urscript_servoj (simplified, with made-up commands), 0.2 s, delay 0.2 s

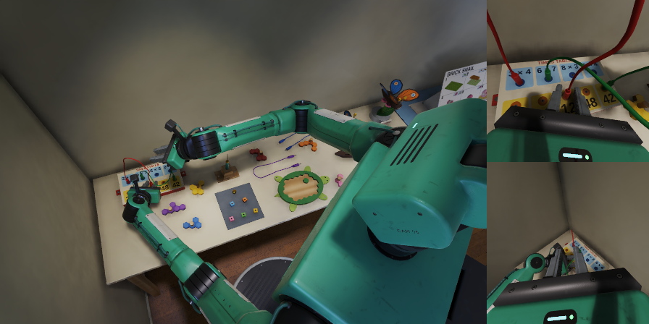R joints 52 26 -66 105 18 -62 -131, 671 -3 315, 74 35 -57, 43 -90 0, 22. L joints 31 -8 -2 49 43 -50 111, 751 16 47, 47 -64 -61, -80 -60 1, 24. Torso joints 787. Base. Camera 181 268 1108, 27 -46 -85, -80 -60 6
right: servoj([0.9066, 0.4530, -1.1575, 1.8413, 0.3204, -1.0884, -2.2888])
right: rq_move(204)
left: servoj([0.5392, -0.1392, -0.0325, 0.8554, 0.7531, -0.8764, 1.9416])
left: rq_move(200)
set_torso([0.787])
set_base([0.000, 0.000, 0.0000])

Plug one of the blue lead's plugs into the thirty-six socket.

right: servoj([0.9045, 0.4527, -1.1585, 1.8395, 0.3180, -1.0861, -2.2883])
left: servoj([0.4557, -0.0974, -0.0514, 1.0749, 0.7296, -0.9853, 2.0421])
set_torso([0.788])
set_base([0.000, 0.000, -0.0001])
